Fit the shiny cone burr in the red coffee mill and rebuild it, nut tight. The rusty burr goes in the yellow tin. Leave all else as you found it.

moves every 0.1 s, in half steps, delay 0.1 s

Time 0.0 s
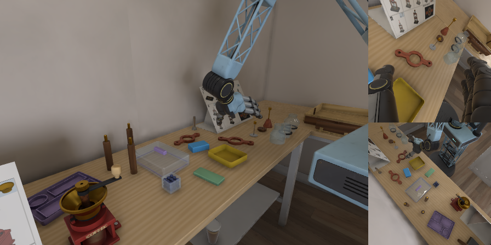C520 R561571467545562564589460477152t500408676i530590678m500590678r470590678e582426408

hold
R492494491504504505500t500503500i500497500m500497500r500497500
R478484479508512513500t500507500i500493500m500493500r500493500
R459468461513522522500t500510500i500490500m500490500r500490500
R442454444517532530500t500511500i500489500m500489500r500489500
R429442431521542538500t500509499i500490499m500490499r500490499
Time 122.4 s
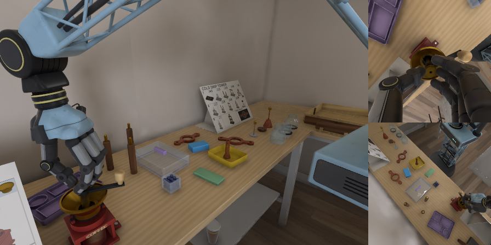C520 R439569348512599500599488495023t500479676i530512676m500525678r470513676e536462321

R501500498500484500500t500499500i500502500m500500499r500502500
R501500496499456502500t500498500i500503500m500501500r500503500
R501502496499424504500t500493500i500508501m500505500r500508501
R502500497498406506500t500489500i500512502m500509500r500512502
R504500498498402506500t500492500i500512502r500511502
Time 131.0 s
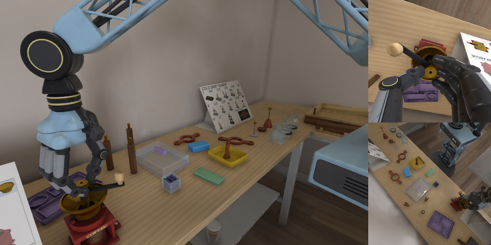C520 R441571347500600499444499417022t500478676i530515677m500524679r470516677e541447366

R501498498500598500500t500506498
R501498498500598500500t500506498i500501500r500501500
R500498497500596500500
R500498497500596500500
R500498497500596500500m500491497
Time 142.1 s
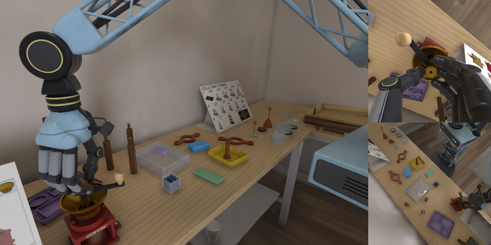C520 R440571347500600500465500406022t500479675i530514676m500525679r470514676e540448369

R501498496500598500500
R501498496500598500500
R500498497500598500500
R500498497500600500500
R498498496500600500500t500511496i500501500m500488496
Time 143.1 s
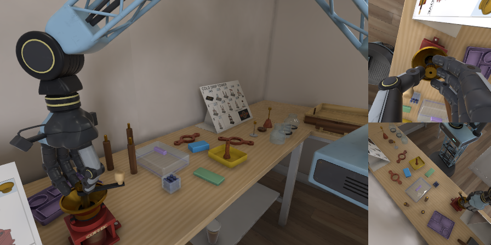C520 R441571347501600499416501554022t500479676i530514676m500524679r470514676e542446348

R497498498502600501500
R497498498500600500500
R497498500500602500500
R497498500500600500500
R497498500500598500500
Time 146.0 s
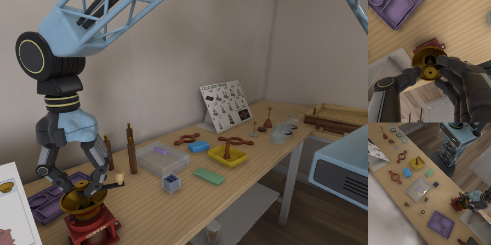C520 R440571347500600500596500526038t500471676i530524678m500532678r470523677e542452324

R501500498500404500500t500501500i500502500
R500498503500404500500m500497500
R502498501500402500500
R500498500500402500500
R500498500500404500500
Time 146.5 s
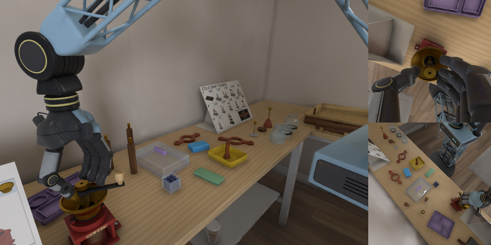C520 R440571347500600500542500591039t500468676i530529678m500530678r470529678e542449333

R502498501500404500500
R502500501500404500500
R502500501500402500500
R500500500498400499500
R500500500498398499500
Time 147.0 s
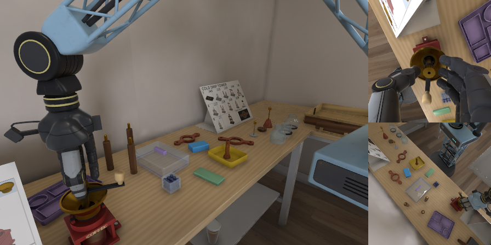C520 R440571347500600501458500591038t500468676i530529678m500530678r470529678e542447342

R500500500500398500500e499496534
R502498501499400502500
R501498498500400500500
R500500503500400500500
R500500500500398500500
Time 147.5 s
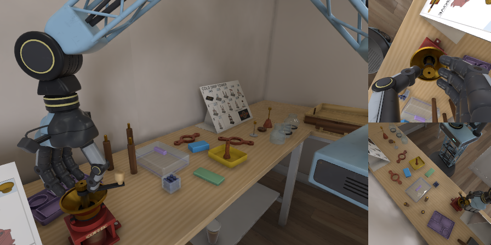C520 R440571347500600501401500515038t500468676i530529678m500530678r470529678e541446352

R500498500500398500500
R502498501500398500500
R502500501500400500500
R502500501500402500500
R500500500500402500500
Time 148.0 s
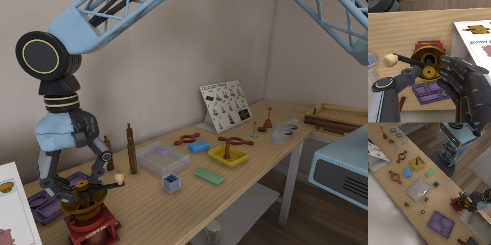C520 R440571347500600501428500431038t500468676i530529678m500530678r470529678e541447363

R500502500500402500500e496510532
R500502500500404500500
R501500498500404500500
R502498501500404500500
R502500501500402500500
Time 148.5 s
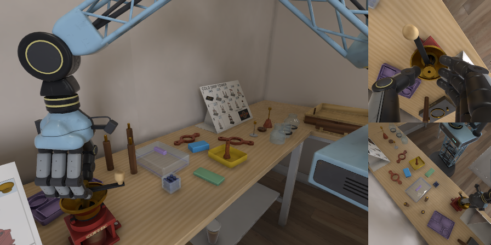C520 R440571346499600500506501400038t500468676i530529678m500530678r470529678e540449372

R500500500500402500500
R500500500500404500500
R502500501500404500500
R502500501500404500500
R500500500500404500500
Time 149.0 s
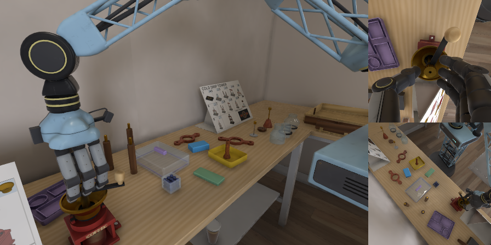C520 R440571347499600500580501440038t500468676i530529678m500530678r470529678e539453382

R500500500500404500500
R500500500500402500500
R502500501500416500500
R502500501500452500500
R501500498
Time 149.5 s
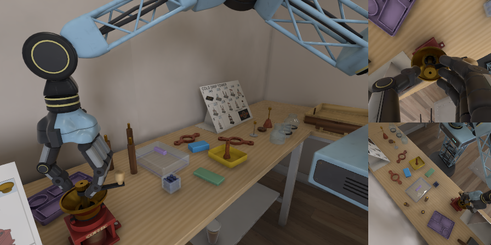C520 R440571347500600500598500519038t500468676i530529678m500530678r470529678e538458391

hold
hold
hold
Ri500499500m500499500
R500498500501500498500t500504500i500496500m500496500r500496500
Rt500508500i500492500m500492500r500493500
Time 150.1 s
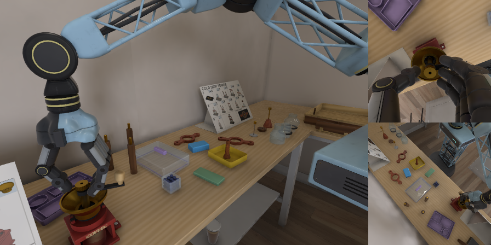C520 R440571347500600500597501525038t500468676i530529678m500530678r470529678e538458391

Rt500511500i500490500m500489500r500490500
R500500500t500511500i500488500m500488500r500489500
R498498499t500502500i500501500m500499500r500501500
R496500499t500509496i500497498m500494497r500498498
R496500499t500521490i500493496m500486494r500493496
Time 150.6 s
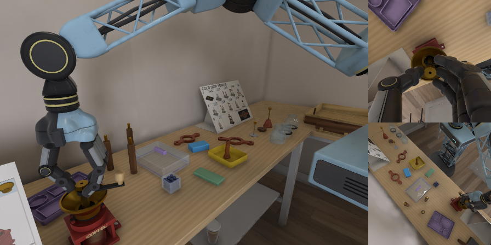C520 R440571346500600500597500525023t500477676i530518678m500524680r470518678e537459391

R496500499t500529485i500486494m500480492r500486495
Rt500526487m500479492r500488496
Rt500526487i500490497m500473491r500490497
Rt500524488m500471490
hold
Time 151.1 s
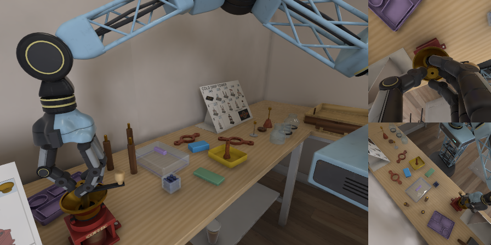C520 R439571346501600500597499526021t500483673i530506672m500527679r470507673e537460391

Rt500524488i500498500m500470490r500498500
R504498501499506502500
R503498502499538502500
R503498502499572502500
R505498504502594501500
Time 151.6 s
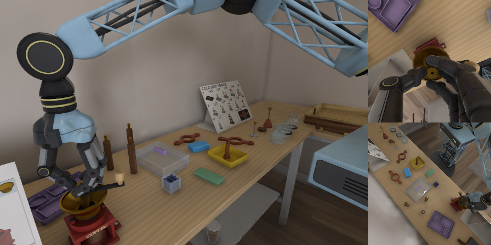C520 R439571346501600500598499522020t500483673i530502672m500527679r470503672e537459390

R505498504502600501500t500525488i500499500m500469489r500499500
R506496502502600501500
R506498502499600502500
R504498501499600502500
R506496499502602501500
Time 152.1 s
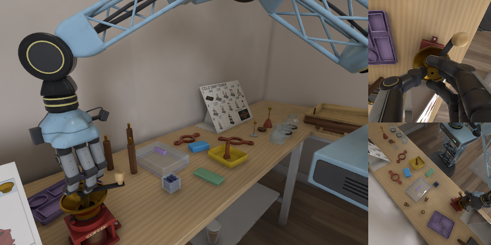C520 R439571347501600500583499444020t500483674i530502672m500527679r470502672e538454382

R504498498502602501500i500499500m500467489r500499500
R504496498502600501500
R504496498500600500500
R504498495500600500500
R504498495502602501500t500524489m500468488
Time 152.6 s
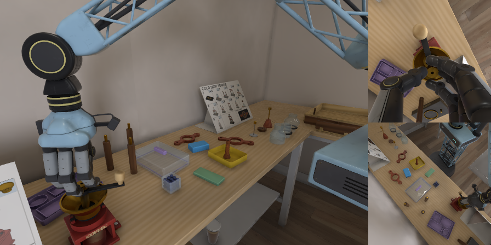C520 R440571348500600499500499400020t500483674i530501672m500527680r470501672e540449373

R502498494502602501500t500523490i500501501m500469489r500501501e505484446
R499498494502600501500t500522490
R499498494500600500500t500522490i500502501m500470489r500502501
R499498494501600498500t500521491m500472490
R499498494501602498500t500520491i500502501r500502501
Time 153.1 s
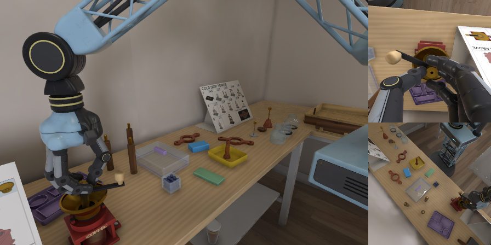C520 R441571348500600500423499436020t500482675i530501673m500526680r470502673e542446362

R498498496500602500500i500502501m500473491r500502501
R498498496500602500500t500519492
R498498496500600500500i500502500m500474491r500502500
R497498498500600500500t500518492
R497498498500600500500i500501500r500501500
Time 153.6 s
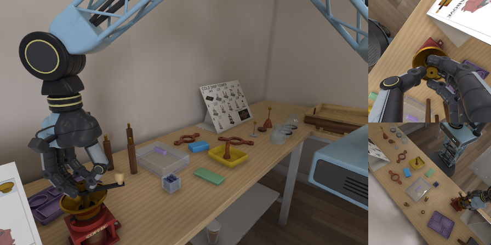C520 R442571346500600500402500519021t500482675i530504674m500526680r470505674e542445352

R497500498500602500500
R496498499501602498500t500520491i500499500m500473490r500499500
R496498499500600500500e499510452
R496500499500600500500
R497498500500592500500
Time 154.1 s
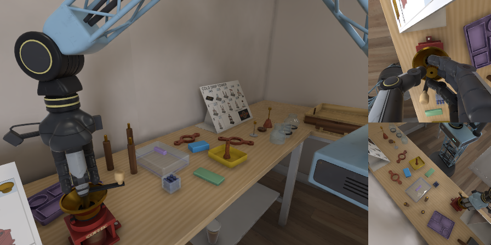C520 R441571346501600500445500584021t500482675i530504673m500526680r470505674e542447341

R497498500500572500500
R497498500500554500500
R499498502500544500500
R499498502500544500500
R499498502500544500500t500519492
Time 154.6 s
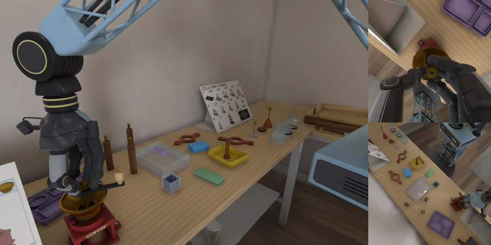C520 R440571346500600500509500600021t500482675i530504673m500526680r470505673e542449334

R499498502500544500500
R499498502500542500500
R499498502499544502500
R499498502499544502500
R499498502500544500500
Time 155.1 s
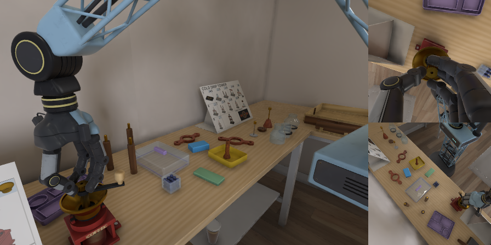C520 R440571346500600500549500587021t500482676i530504673m500526680r470505673e542450330

R499500502500544500500
R500498500500542500500
R502498501500530500500t500518493i500501501r500501501
R502500497498520499500
R504500498498516499500
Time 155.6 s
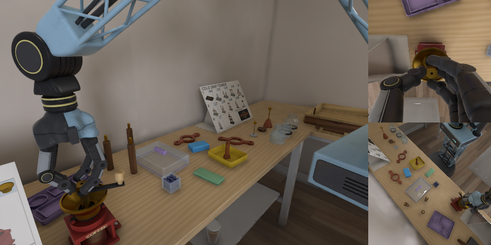C520 R439571347500600501576500565021t500482676i530504674m500526680r470505674e541452327

R504500498500516500500t500516493m500473490
R502500497500514500500t500516494i500501500r500501500
R502500497499514502500t500515494m500474491
R502500497499516502500
R502498497500516500500t500514494
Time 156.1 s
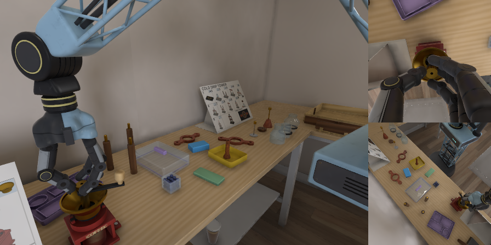C520 R439571347500600500584500555021t500482676i530505674m500526680r470506674e541452326

R501500498498514499500
R501500498498514499500t500515494
R501500498500516500500
R501500498500520500500
R501500498500530500500
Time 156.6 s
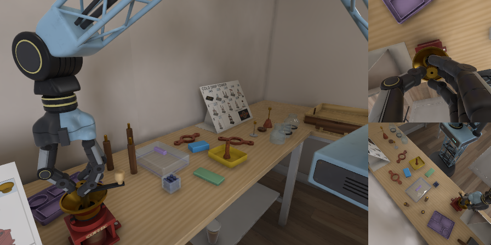C520 R439571347500600500590500543021t500482676i530506674m500526680r470506674e541453324

R502500501500536500500e499508482
R500500500500500500500
hold
hold
hold
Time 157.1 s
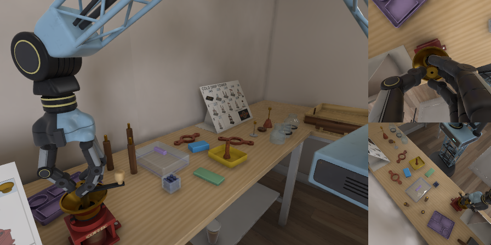C520 R439571347501600500594499535021t500482676i530506674m500526680r470506674e541454323

hold
hold
Rt500523489i500495498m500468487r500496498
R500500500500502500500t500527487i500493497m500466486r500494497
R500500500500506500500t500528486m500465486r500493497
R502498501500508500500
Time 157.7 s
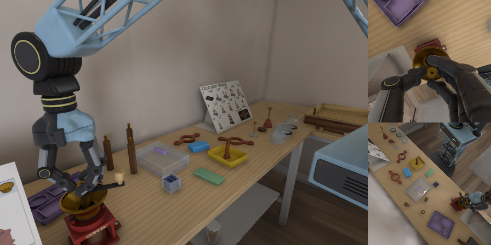C520 R439571347501600500594499535020t500483676i530502673m500527680r470504673e541454323

R502498501499510502500m500464485
R502500501499514502500
R502498501499516502500
R502498501500516500500
hold
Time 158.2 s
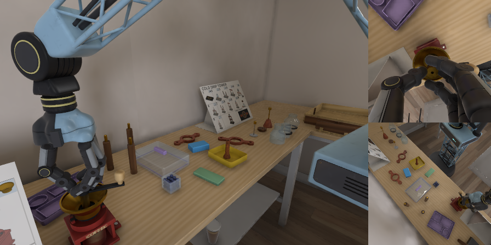C520 R439571347501600500597499526021t500483675i530499671m500527680r470499671e541454322

R503500500500506500500
hold
hold
R502498501500500500500
hold
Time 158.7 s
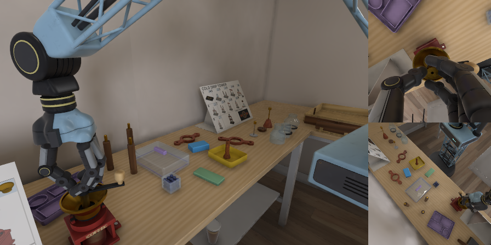C520 R439571347501600501597499522021t500483675i530499671m500527680r470499671e541455322

hold
hold
R502498501500500500500
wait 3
Rt500525488m500468488
Rt500512495m500482495
Rt500499500m500499500
Ri500501500m500501500r500501500
hold
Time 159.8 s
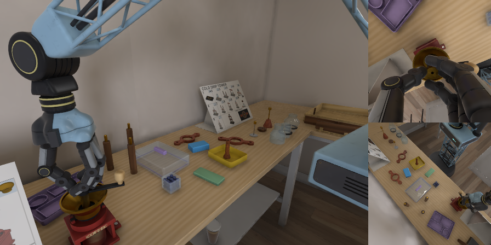C520 R439571347502600501597498524022t500482676i530499671m500528681r470499671e541455322

R500500500t500500499i500502500r500502500
Rt500499499i500503500m500501499r500503500
Rt500495500i500508502m500504499r500508502
Rt500490500i500519505m500506498r500518505
Rt500488500i500523505m500507498r500523505
Rt500488500i500524504m500507498r500523504
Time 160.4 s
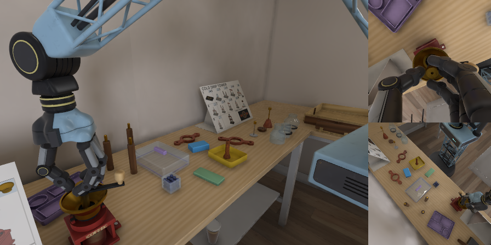C520 R439571347501600501597498523032t500477676i530507673m500532680r470507673e541455322

Rt500488500i500520502m500508499r500520502
Rt500488500i500517502m500509500r500517502
Rt500488500i500514501m500511500r500515501
Rt500489500i500512501m500510500r500513501
Ri500508500m500506500
